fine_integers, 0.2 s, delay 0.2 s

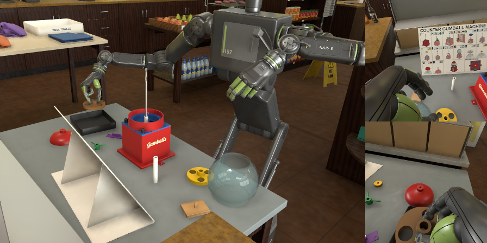R 406 -557 132, 17 46 -87, 94 -33 1, 10, tips 16 28 124, 15 62 126, 7 45 62, -10 43 56, -22 42 51. L 378 145 343, -1 -51 -86, -100 1 0, 31, tips 15 -24 124, 23 -69 125, 6 -70 125, -10 -40 66, -21 -39 59. Base. Camera 1319 616 722, -73 -53 -43, -60 80 5
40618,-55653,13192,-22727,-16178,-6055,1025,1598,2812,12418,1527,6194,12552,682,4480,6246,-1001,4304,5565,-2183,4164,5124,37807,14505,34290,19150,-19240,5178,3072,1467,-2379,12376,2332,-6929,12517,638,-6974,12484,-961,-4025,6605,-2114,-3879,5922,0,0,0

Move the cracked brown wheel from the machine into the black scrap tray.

40390,-57022,9078,-22924,-16197,-5938,0,1774,4765,11821,1826,4324,11863,677,4433,6273,-1033,4251,5577,-2117,4080,5137,37830,14489,34279,19145,-19236,5180,3070,1434,-2387,12382,2331,-6978,12517,640,-6970,12488,-963,-4030,6622,-2087,-3881,5922,-7,11,-1
